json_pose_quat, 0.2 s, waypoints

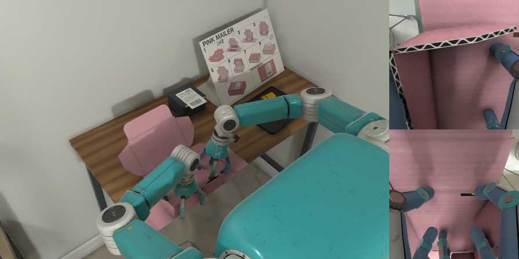R 459 -105 838, 0 27 -96, -71 68 19, 64, tips 0 -39 123, 40 0 124, 0 38 123, -40 0 123. L 432 38 812, 4 1 -100, 71 71 4, 104, tips 0 60 123, 58 0 123, 0 -58 123, -67 0 122. Base. Camera -144 467 1841, 55 -46 -70, -64 -77 -1
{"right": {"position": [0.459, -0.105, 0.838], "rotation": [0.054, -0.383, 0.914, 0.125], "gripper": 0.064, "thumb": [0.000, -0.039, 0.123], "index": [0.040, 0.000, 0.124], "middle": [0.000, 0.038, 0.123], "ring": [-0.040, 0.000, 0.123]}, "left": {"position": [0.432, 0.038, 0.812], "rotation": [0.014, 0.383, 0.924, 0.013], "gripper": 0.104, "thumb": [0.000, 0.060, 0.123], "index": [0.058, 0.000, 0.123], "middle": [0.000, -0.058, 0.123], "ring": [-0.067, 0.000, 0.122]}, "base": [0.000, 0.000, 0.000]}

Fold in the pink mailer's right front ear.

{"right": {"position": [0.457, -0.102, 0.837], "rotation": [0.053, -0.382, 0.914, 0.125], "gripper": 0.066, "middle": [0.000, 0.040, 0.123]}, "left": {"position": [0.431, 0.041, 0.800], "rotation": [-0.003, 0.384, 0.923, 0.001], "gripper": 0.082, "thumb": [0.000, 0.053, 0.124], "index": [0.048, 0.000, 0.124], "middle": [0.000, -0.048, 0.124], "ring": [-0.054, 0.000, 0.125]}}
